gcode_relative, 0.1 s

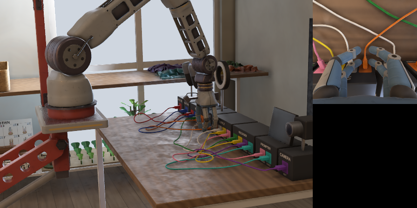R 802 116 37, 3 0 -100, 0 100 0, 17, tips 18 -16 147, 18 17 147, -18 16 147, -18 -16 147. Base. Camera 70 -1669 527, 28 94 -20, 96 -29 -3

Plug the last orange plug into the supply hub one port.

G91 G1 X-4.2 Y-0.2 Z7.0 A0.0 B0.0 C0.0 S15.9
